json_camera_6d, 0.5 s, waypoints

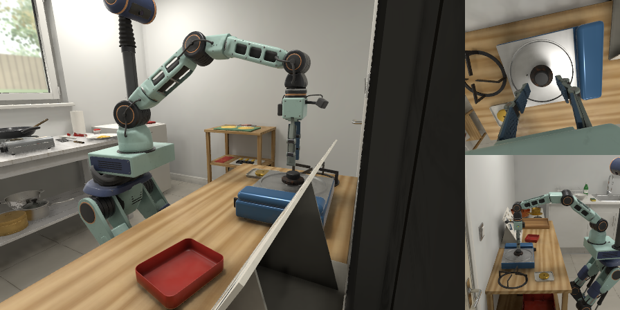R 194 4 797, 2 97 24, -39 23 -89, 66. Base. Camera 354, -2 -97 -24
{"arm": {"position": [0.194, 0.004, 0.797], "rotation": [0.921, 0.075, -0.382, -0.389, 0.228, -0.893], "gripper": 0.066}, "base": [0.000, 0.000, 0.000]}

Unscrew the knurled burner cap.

{"arm": {"position": [0.196, 0.035, 0.807], "rotation": [0.925, 0.073, -0.374, -0.380, 0.227, -0.897], "gripper": 0.054}, "base": [0.000, 0.000, 0.000]}
